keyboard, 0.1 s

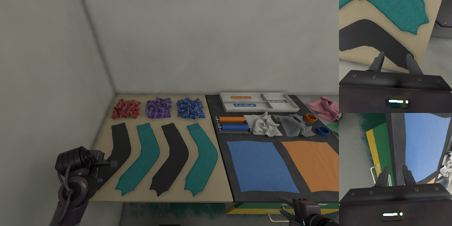R 437 636 120, -1 83 55, 0 -55 83, 36. L -276 577 230, -6 97 25, -5 25 -97, 56. Base. Head 0 46. Camera 1470, 0 72 70, 100 0 0

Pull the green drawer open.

R> d18 f9 s8
